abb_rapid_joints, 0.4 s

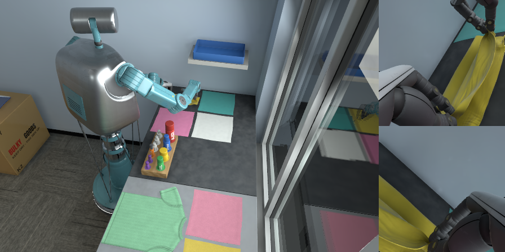R joints 44 22 -44 63 46 -41 -7, 610 -171 56, 9 5 -99, 87 48 11, 0, tips 15 36 125, 21 46 124, 5 46 125. L joints 34 1 -56 79 -12 -72 60, 504 -12 54, 9 0 -100, -100 -2 -9, 0, tips 16 -35 126, 22 -49 125, 3 -46 125. Torso joints 358. Base. Camera -591 -1135 1193, 56 47 -68, 66 -75 2
T_ROB_R: MoveAbsJ [44.3,22.4,-44.0,63.0,46.1,-41.3,-7.5], vmax, fine, tool0;
T_ROB_R: g_MoveTo 0.0;
T_ROB_R: Set_thumb [14.9,35.9,124.9];
T_ROB_R: Set_index [21.1,46.3,124.3];
T_ROB_R: Set_middle [4.9,45.7,124.6];
T_ROB_L: MoveAbsJ [33.7,1.0,-55.9,79.4,-11.6,-71.9,59.7], vmax, fine, tool0;
T_ROB_L: g_MoveTo 0.0;
T_ROB_L: Set_thumb [15.5,-34.7,125.6];
T_ROB_L: Set_index [21.9,-48.9,125.2];
T_ROB_L: Set_middle [2.6,-45.9,124.7];
Set_torso [358.2];
Set_base [0.0,0.0,0.0];

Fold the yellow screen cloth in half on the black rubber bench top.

T_ROB_R: MoveAbsJ [40.9,24.2,-43.2,65.9,45.6,-37.3,-7.6], vmax, fine, tool0;
T_ROB_R: Set_thumb [18.1,66.1,111.9];
T_ROB_R: Set_index [18.1,28.8,115.1];
T_ROB_R: Set_middle [5.2,38.1,119.9];
T_ROB_L: MoveAbsJ [31.2,1.6,-57.6,80.3,-17.4,-69.9,64.0], vmax, fine, tool0;
T_ROB_L: Set_thumb [19.0,-68.0,111.1];
T_ROB_L: Set_index [18.3,-29.4,115.0];
T_ROB_L: Set_middle [4.7,-38.2,120.2];
Set_base [0.1,0.0,0.0];
